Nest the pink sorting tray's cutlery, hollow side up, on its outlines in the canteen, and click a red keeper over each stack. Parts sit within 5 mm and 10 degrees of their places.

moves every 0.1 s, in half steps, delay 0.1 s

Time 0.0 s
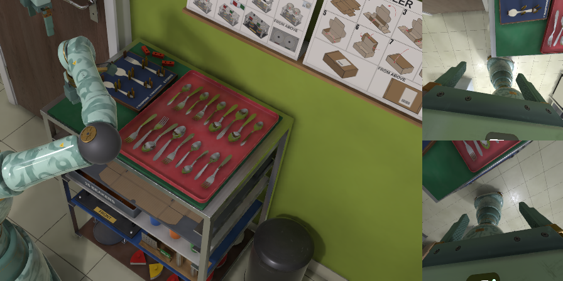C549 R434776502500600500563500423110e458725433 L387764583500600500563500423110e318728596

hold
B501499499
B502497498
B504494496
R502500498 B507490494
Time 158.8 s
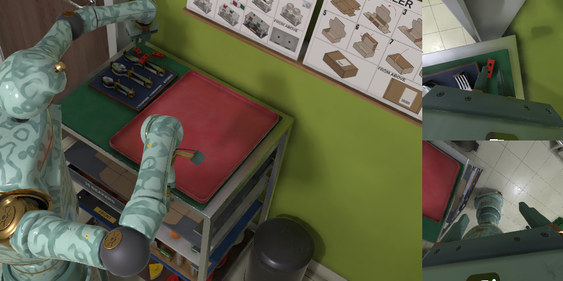C549 R491776440501600500519500402110e479725368 L454835653486596525586500550021e405773596

L496502501498500498500
hold
hold
L498510498500498500500
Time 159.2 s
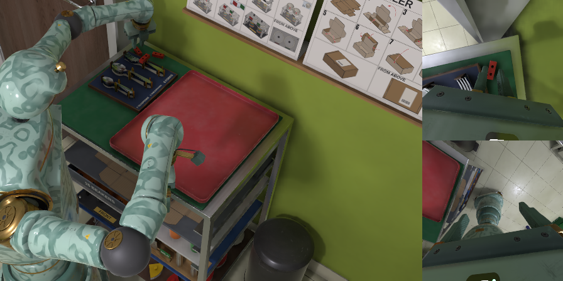C549 R491776440500600500519500402110e479725368 L453835653487597522586500550021e404773596

L498522498
L498526498
L498524498
L500518498
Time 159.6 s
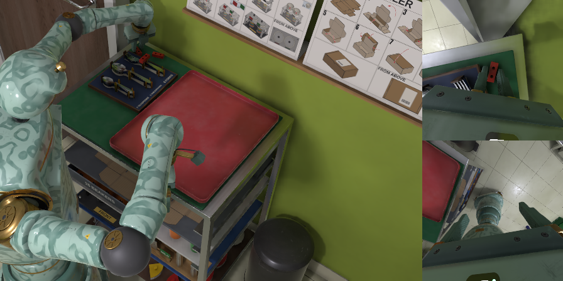C549 R491776440500600500519500402110e479725368 L453840653487597522586500551021e405774596

L500510500
L500504500
L500502500500500500486
hold
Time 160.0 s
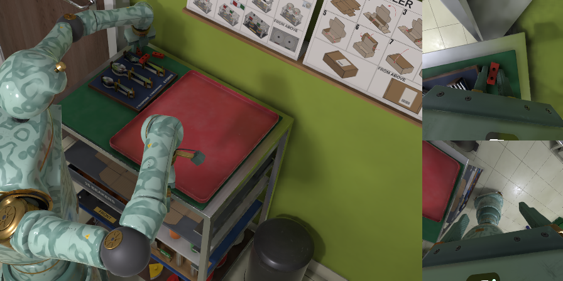C549 R491776440501600500519500402110e479725368 L453842653487597522586500551017e405775595

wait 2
L500496500
L500478500
L499456496500504500500
L500430486498520500500
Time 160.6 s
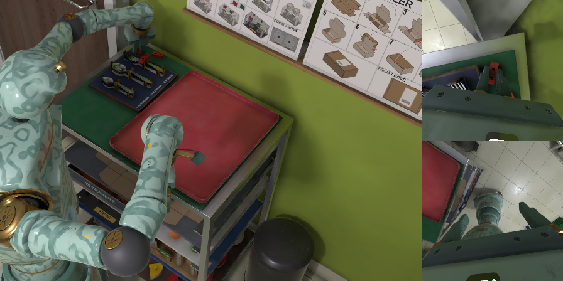C549 R491776440500600500519500402110e479725368 L453841653487597522586500551015e405775595

L499412472494542499500
L498420443493562497500
L497444411495574497500
L495470391498580498500
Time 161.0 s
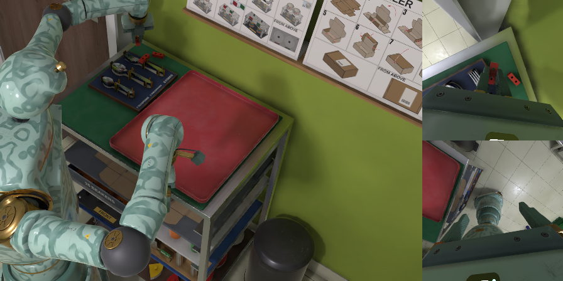C549 R491776440500600500519500402110e479725368 L453824646495597523597500524015e393765597

L494490381498580498500e427450488
L492504386500572500500
L493514400502560500500
L496520430502542500500
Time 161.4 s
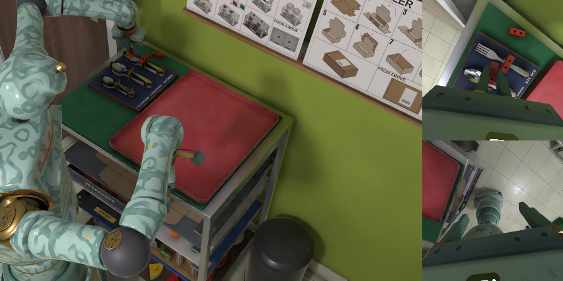C549 R491776440500600500519500402110e479725368 L452821621509597523594499467015e377754595

L499522458500524498500
L499516480
L499506494500502500500
hold
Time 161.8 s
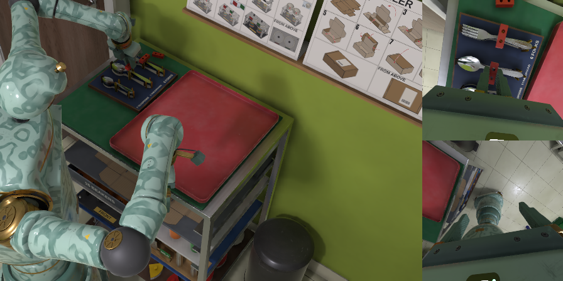C549 R491776440500600500519500402110e479725368 L451825610515596522585498448015e374752594

hold
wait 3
L500498502
hold
hold
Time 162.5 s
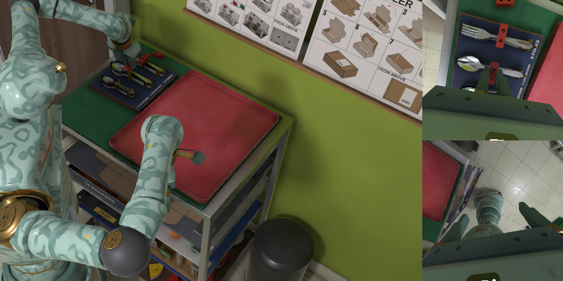C549 R491776440501600500519500402110e479725368 L451825610515596522585499448015e374752594

hold
L498504498
L497510496500502500500
L498512498
L500510500
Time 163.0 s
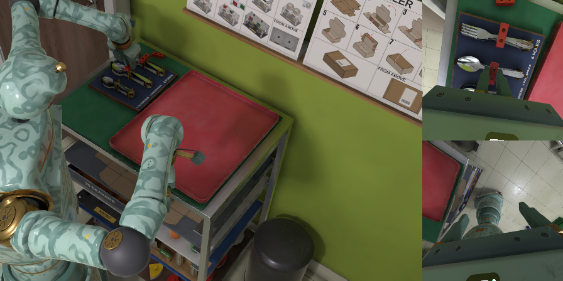C549 R491776440501600500519500402110e479725368 L451826610515596522585499447015e374752594

L500510500
L500512500
L500516500
L500520500
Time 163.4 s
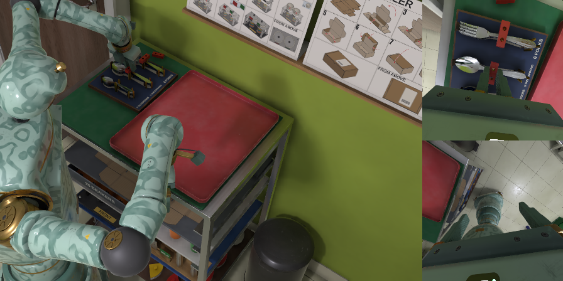C549 R491776440501600500519500402110e479725368 L451829610515596522585499447015e375753594

L498522500
L500528502
L500530500
L500526500
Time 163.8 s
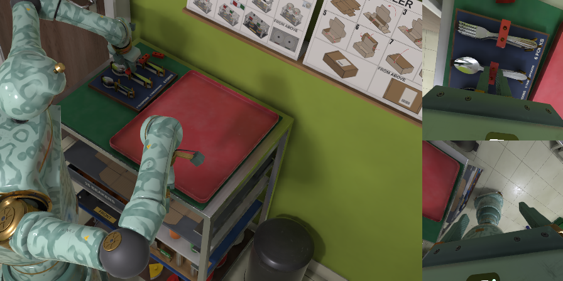C549 R491776439501600500519500402110e479725368 L451830610516596523585499447015e375753594

L498514500496500503500
L498502498
L498496498
L497494496
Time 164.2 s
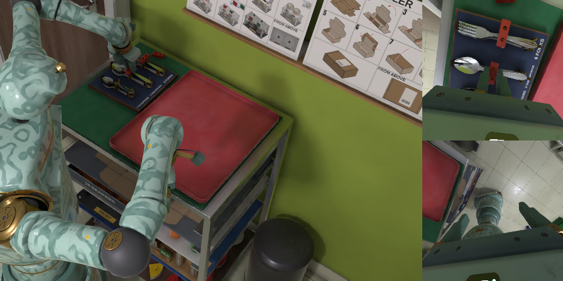C549 R491776440500600500519500402110e479726368 L451830610515596522585499447015e375753594

L497492496
hold
hold
L498498498500500500500
hold
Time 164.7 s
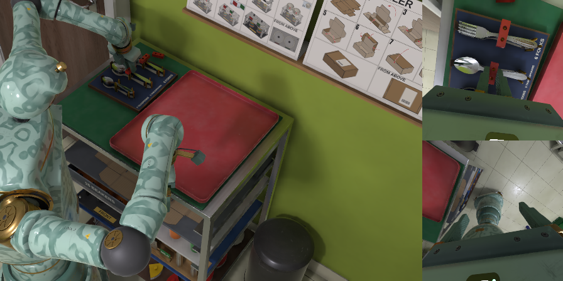C549 R491776440501600500519500402110e479725368 L451830610515596522585499447015e375752594

hold
hold
L498498498500500500511
hold
hold
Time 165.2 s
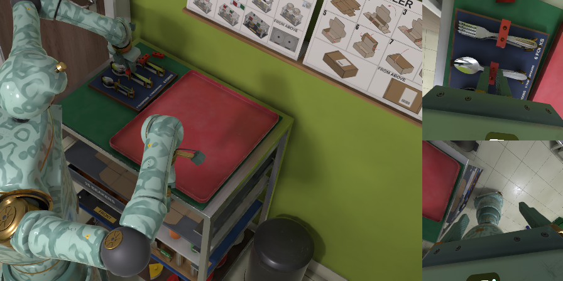C549 R491776440500600500519500402110e479725368 L451830610516596522585499447017e375752594

hold
L502492500
L503472504498498502500
L509460519498496502500
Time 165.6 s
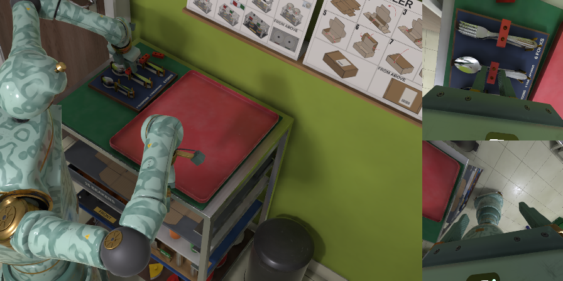C549 R491776440501600500519500402110e479725368 L451829610515596522585499447026e375752594

L529466548498492500500
L545480573500486500532
L554492588500482500500
L557500594500482502500
